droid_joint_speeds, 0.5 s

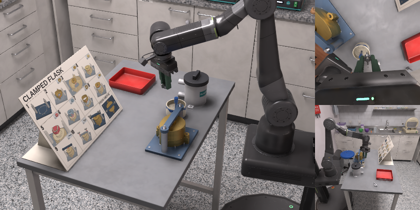R joints -12 23 85 -5 78 -39, 499 11 139, -8 -10 -99, 79 -61 0, 20. Torso joints 368. Camera 141 1516 1063, 21 -81 -55, -97 -25 -1

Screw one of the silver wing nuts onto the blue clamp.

[-0.23, -0.18, 0.11, -0.03, 0.02, -0.46, 0.99, 0.000]
